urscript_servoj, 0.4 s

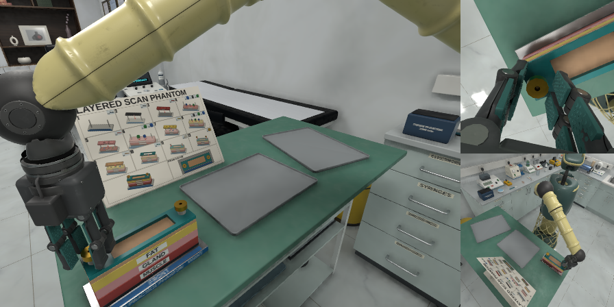R joints 126 -13 46 74 -35 -61 114, 748 276 128, 0 0 -100, -84 -55 0, 35. Torso joints 625. Camera 404 385 431, 48 -75 -44, -85 -53 -2
servoj([2.1909, -0.2303, 0.8027, 1.2908, -0.6030, -1.0716, 1.9914])
rq_move(175)
set_torso([0.625])

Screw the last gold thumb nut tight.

servoj([2.1993, -0.2286, 0.8053, 1.2889, -0.5971, -1.0799, 1.9895])
rq_move(169)
